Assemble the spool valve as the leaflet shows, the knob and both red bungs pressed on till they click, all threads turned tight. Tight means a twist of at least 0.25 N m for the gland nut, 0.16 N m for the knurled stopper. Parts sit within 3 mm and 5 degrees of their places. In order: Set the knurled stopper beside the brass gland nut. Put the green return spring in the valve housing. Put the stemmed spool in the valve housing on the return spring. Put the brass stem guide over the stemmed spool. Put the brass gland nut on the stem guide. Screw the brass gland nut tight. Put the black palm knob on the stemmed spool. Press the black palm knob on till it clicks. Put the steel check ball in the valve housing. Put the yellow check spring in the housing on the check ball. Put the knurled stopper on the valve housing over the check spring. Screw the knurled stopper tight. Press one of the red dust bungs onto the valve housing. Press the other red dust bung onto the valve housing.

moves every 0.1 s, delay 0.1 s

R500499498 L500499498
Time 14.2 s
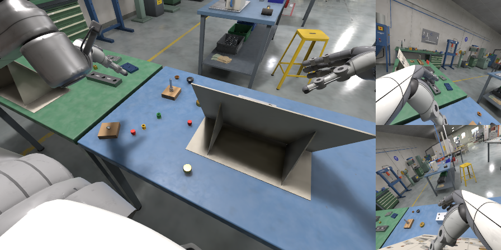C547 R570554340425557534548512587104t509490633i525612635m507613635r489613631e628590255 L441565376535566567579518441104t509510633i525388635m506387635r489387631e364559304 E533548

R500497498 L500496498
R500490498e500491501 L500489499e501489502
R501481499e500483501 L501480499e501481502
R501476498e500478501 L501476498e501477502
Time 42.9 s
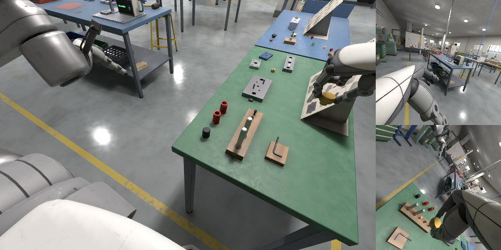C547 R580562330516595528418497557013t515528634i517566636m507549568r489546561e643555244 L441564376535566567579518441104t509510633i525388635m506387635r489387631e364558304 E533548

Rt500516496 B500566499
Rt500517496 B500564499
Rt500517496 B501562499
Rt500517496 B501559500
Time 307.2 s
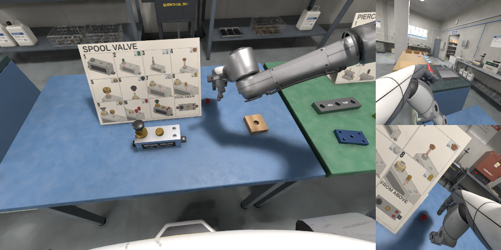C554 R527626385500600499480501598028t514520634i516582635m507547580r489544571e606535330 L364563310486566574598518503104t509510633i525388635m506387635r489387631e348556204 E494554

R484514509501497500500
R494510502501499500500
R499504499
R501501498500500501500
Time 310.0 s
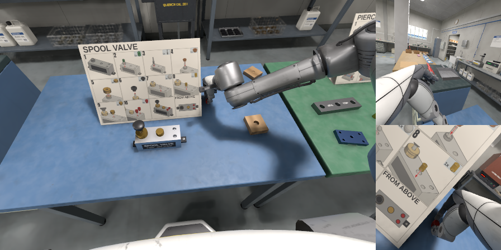C554 R522639388500600500476500597005t516533634i518562635m507547578r489544569e602546333 L364563309486566574598518503104t509510633i525388635m506387635r489387631e349556204 E494554

R501497499t502524492i504477490m500500497r500500497
R503484498500499500500t502523492m500500497r500500497e501485499
R507472495500497500500t502523492m500500497r500500497e507477495
R517473486500492500500t502523492m500500497r500501497e522477486
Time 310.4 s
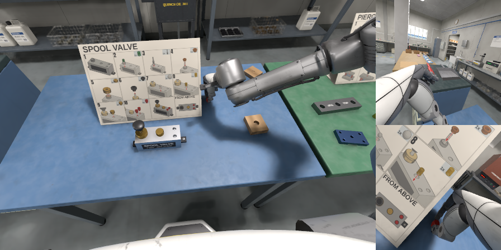C554 R524632387500600500474500597004t516534634i517561635m507547574r489544566e604540332 L364563309486566574598518503104t509510633i525388635m506387635r489387631e349556204 E494554

R525480478500486500500t502523492m500500497r500501497e531479479
R519486473500483501500t502524491m500500497r500501497e527484480
R505490471500482501500t502524491m500500497r500501497
R488492470499482500500t502523491m500500497
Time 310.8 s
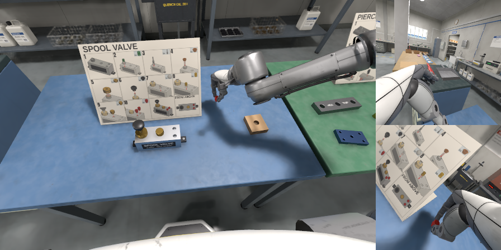C554 R530626376500600501452499588004t516534634i517562635m507547570r489545562e615534324 L364562309486566574598518503104t509510633i525388635m506387635r489387631e348556204 E494554

R475492470499482500500t502523492m500501497r500501499
R467492470499481500500t502523492r500501499
R462492469499481500500t502523492
R461491469500482500500t502523492e476490514
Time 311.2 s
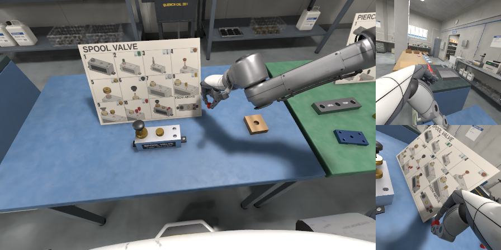C554 R516622363500600500430500571005t516534634i517562635m507548568r489546560e611531327 L364563309486566574598518503104t509510633i525388635m506387635r489387631e348556204 E494554

R461491469500482500500t502523492
R461492469499482500500t502523492
R461492469499482500500t502523492
R463495471500482501500t502523492
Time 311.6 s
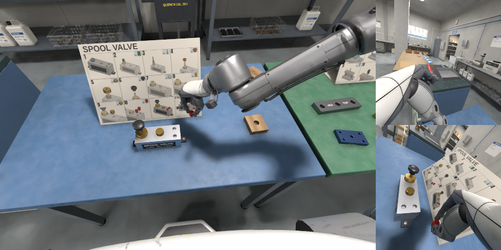C554 R499619350501600500413501549005t516534634i517562635m507548568r489546560e599526333 L364563309486566574598518503104t509510633i525388635m506387635r489387631e348556204 E494554

R467500473500483501500t502523492e469497512
R477505481500487501500t502523492
R488509489499492500500t502523492
R496507495t502523492
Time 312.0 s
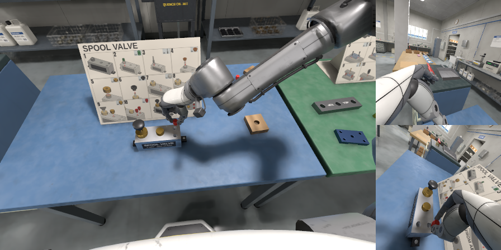C554 R488620342500600500405500532005t516534634i517562635m507548568r489546560e590526337 L364562309486566574598518503104t509510633i525388635m506387635r489387631e349556205 E494554

R500503498500499501500t502523492
Rt502523492
Rt502523492
Rt502523492
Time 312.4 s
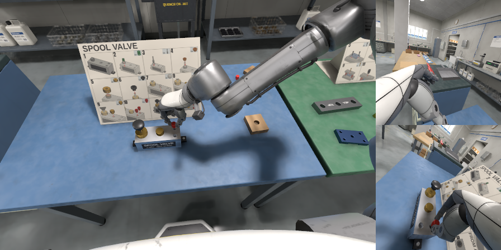C554 R487621341500600500405500530005t516534634i518562635m507548568r489546560e589527337 L364562309486566574598518503104t509510633i525388635m506387635r489387631e348556205 E494554

Rt502523492
Rt502523492
Rt502523492
R502499499t502523492
Rt502523492
Rt502523492
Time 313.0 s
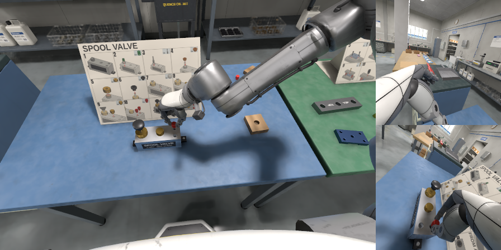C554 R487621341500600500405500530005t516534634i518562635m507548568r489546560e589527337 L364562309486566574598518503104t509510633i525388635m506387635r489387631e349556204 E494554

Rt502523492
Rt502523492
Rt502523492
R502501499t502523492
R502504499500500501500t502523492
R501508499t502523492
R501510499t502523492
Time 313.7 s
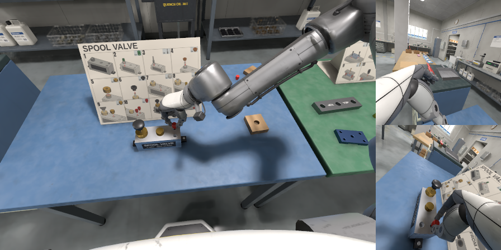C554 R488623341499600500405499530005t516534634i518562635m507548568r489546560e590530338 L364562309486566574598518503104t509510633i525388635m506387635r489387631e348556205 E494554

R501509499t502523492
R502508499t502523492
R502508499t502523492
R502509500t502523492
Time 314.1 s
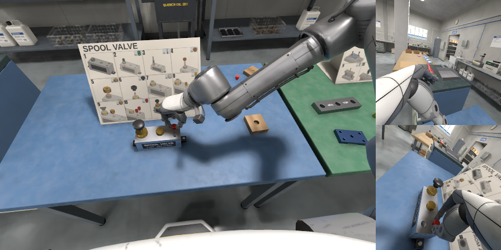C554 R487625341499600500405499530004t516534633i518561635m507548568r489546560e590532338 L364562310486566574598518503104t509510633i525388635m506387635r489387631e348556205 E494554

Rt502523492
Rt502523492
Rt502523492i504477490
Rt502523492
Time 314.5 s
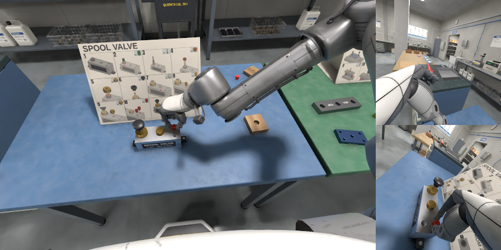C554 R487626341499600500405499530005t516534634i518561635m507548568r489546560e590533338 L364562310486566574598518503104t509510633i525388635m506387635r489387631e348556205 E494554

Rt502523492
R502504499t501512497i502488496
R502502500500501500500t500501500i501500500
R502501500t500499500i500501500
hold
R502501499t500499500i499501500
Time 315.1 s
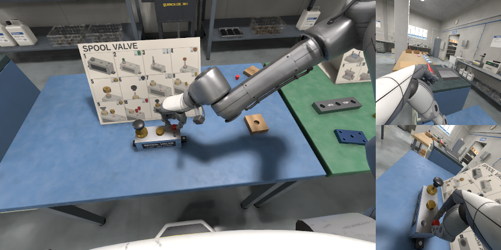C554 R488626341499600500405499530007t516532634i518563635m507548568r489546560e590533338 L364562310486566574598518503104t509510633i525388635m506387635r489387631e349556205 E494554

hold
Rt499495500i499505500m500500501r500500501
Rt499491500i499513500m500500502r500498505
R502492500t498486500i499519499m500499508r500497507
R502477500t497482500i499522499m500499505r500497507
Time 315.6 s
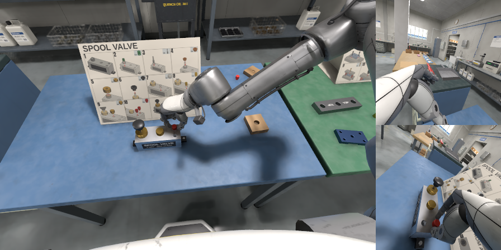C554 R488626341499600500405499530016t515527634i517571635m507548569r489545563e590533338 L364562310486566574598518503104t509510633i525388635m506387635r489387631e348556205 E494554

R510470505500502500500t499492500i500510500m500499508r500499506
R525474514500505500500t500499500i500501501m500500506r500500504
R537485522500507500500t501505500i500496501e527478483
R544497527500509500500r500500501e527488484
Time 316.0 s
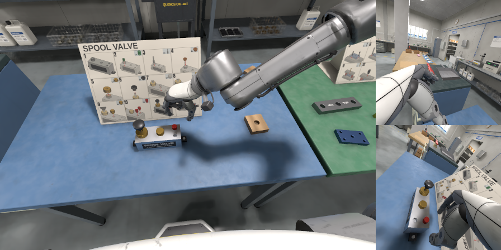C554 R497615347499600500407499537032t513517634i516583635m507547579r489543570e599521332 L364562309486566574598517503104t509510633i525388635m506387635r489387631e349556205 E494554

R545503530500510500500i500498500r500500501e528496484
R545505530500510500500
R544505530500510499500
R542504531500510499500
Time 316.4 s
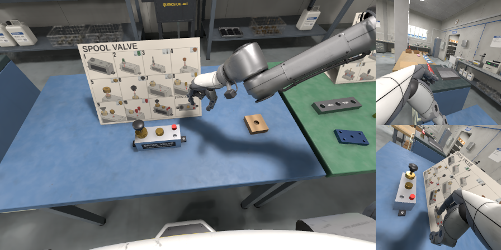C554 R516617361499600500414499550028t514520634i516582635m507547580r489543571e610520324 L364562309486566574598518503104t509510633i525388635m506387635r489387631e348556204 E494554

R539505534500511500500
R537505538500510500500
R535505541500510499500
R531504543500510499500
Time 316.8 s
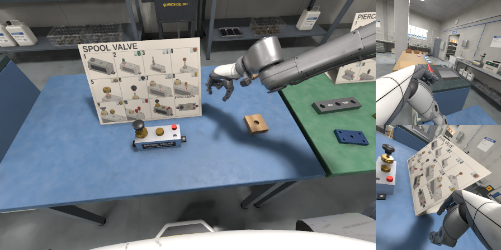C554 R533619378499600500423499563028t514520634i516582635m507547580r489543571e613519322 L364562309486566574598518503104t509510633i525388635m506387635r489387631e348556204 E494554

R528504544501510499500
R527504545501510499500
R527504545501510499500
R527504545501511500500
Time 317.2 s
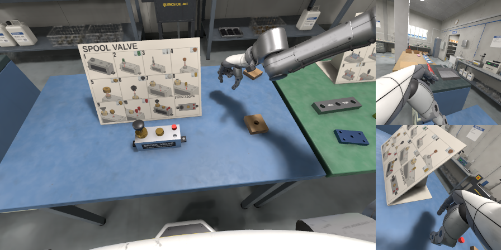C554 R545621398499600500433500574028t514520634i516582635m507547580r489543571e607518326 L364562309486566574598518503104t509510633i525388635m506387635r489387631e348556204 E494554

R527505544500511500500
R528506545500510499500
R523504542502509499500e471509517
R517504533502507499500e493524511
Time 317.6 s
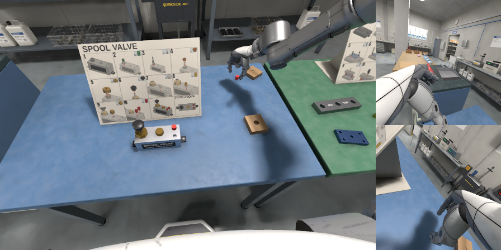C554 R556624417499600500445500583028t514520634i516582635m507547580r489543571e593517333 L364563309486566574598517503104t509510633i525388635m506387635r489387631e349556204 E494554

R517508525501506499500e501530508
R516511520500506500500e498528507
R511513514500505500500e496524507
R506512509501503500500e497519505
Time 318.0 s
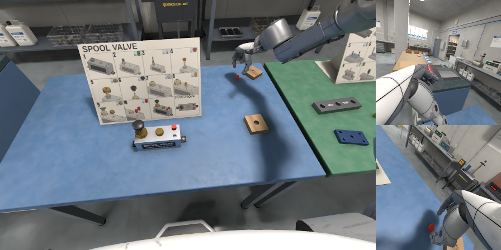C554 R562628427500600499452501588028t514520634i516582635m507547580r489543571e592528336 L364562309486566574598518503104t509510633i525388635m506387635r489387631e348556204 E494554

R503507504501502500500
R501502500
hold
hold
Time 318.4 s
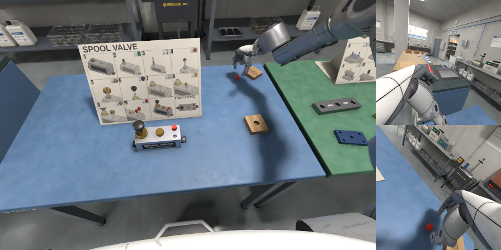C554 R563631428500600500454500589028t514520634i516582635m507547580r489543571e592530337 L364563309486566574598518503104t509510633i525388635m506387635r489387631e349557204 E494554

hold
R501509498i500498500
R500518497t501503500i500495500
R500519498
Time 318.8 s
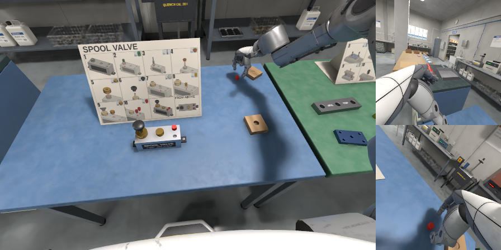C554 R563635428500600500454500589027t514520634i516580635m507547580r489543571e592534337 L364563309486566574598518503104t509510633i525388635m506387635r489387631e349557204 E494554

R501514499t501504500i500495500
R501507499t501503501i500495500
Rt501503501i500495500
Rt501503500i500495500
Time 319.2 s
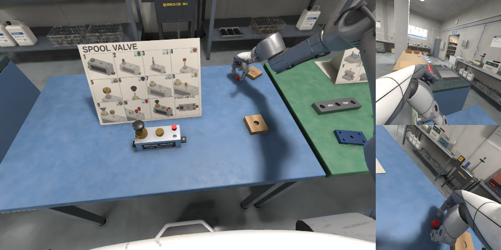C554 R563639428500600500454500589020t514524634i516574636m507547580r489543571e592537337 L364563309486566574598518503104t509510633i525388635m506387635r489387631e348557204 E494554

Rt501505500i500495500
Rt501505500i500495500
R501500499t501504500i500495500
Rt501505500i500495500
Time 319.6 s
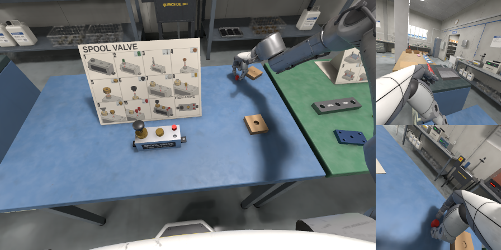C554 R563639428500600500454500589011t515530634i517568636m507547580r489543571e592537337 L364563309486566574598518503104t509510633i525388635m506387635r489387631e348557204 E494554

Rt501505500i501494500
Ri501494500
Rt500501500i500498500
Rt501509497i501490496m500500499r500500499
